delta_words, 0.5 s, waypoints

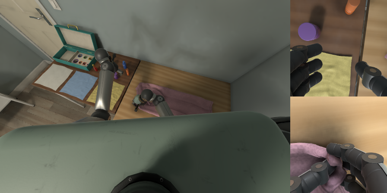R -70 755 274, -35 93 11, -88 -37 31, 1, tips 0 -11 142, 23 -6 143, 0 7 149, -23 -5 142. L -224 634 485, 8 97 23, 95 -1 -31, 45, tips 0 33 144, 23 -31 146, 0 -31 146, -23 -31 146. Base. Head -4 66. Camera 787, 0 91 41, 100 0 0

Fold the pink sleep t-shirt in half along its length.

R right 2 up 3 near 1 tipaway 2 tipleft 5 close 1t500518491i500495497m500482491r500496497 L right 0 open 1t500500500i500500500m500500500r500500500 E499500
